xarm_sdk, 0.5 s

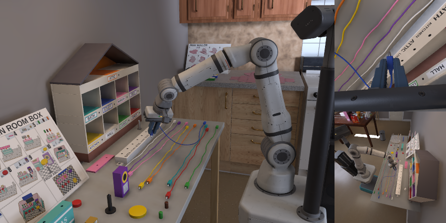R 564 121 97, 44 -18 -88, 66 72 19, 11. Base. Camera -14 1152 562, 42 -86 -31, -90 -43 -3
arm.set_servo_cartesian([563.7, 120.6, 96.8, 167.8, 26.0, 132.1])
arm.set_gripper_position(83)
base.move(0.0, 0.0, 0.0)

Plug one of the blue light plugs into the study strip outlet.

arm.set_servo_cartesian([619.8, 64.3, 86.8, 173.6, 44.5, 145.4])
arm.set_gripper_position(0)
base.move(-0.2, 0.0, 0.0)
